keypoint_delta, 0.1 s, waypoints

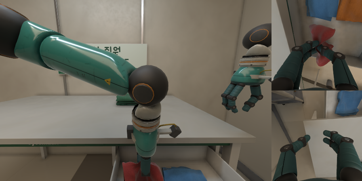R 386 113 326, 0 99 10, -100 0 1, 35, tips 0 -27 146, 12 25 147, -12 25 147. L 23 241 230, 1 96 29, -1 29 -96, 0, tips 0 8 145, 12 -1 146, -12 -3 146. Base. Head 0 9. Camera 1021, 0 15 99, 100 0 0

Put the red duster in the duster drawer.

R500500500504500501495500501t500501500i500500500m500500500 L500516474500499504500499504t500474484i500518490m500520489 B500500500 E499500
